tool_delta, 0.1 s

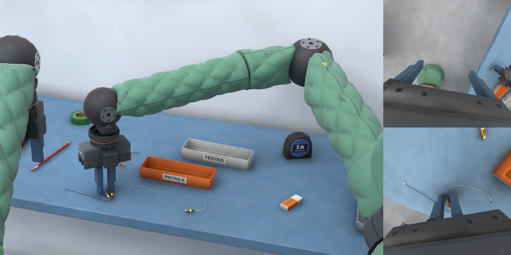R -169 805 1276, 0 100 0, 89 0 45, 15. L -278 594 986, 0 100 0, 24 0 97, 110. Camera 819, 2 45 89, 100 -4 0

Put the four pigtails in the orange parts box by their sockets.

R491499500500500500500 L500500500
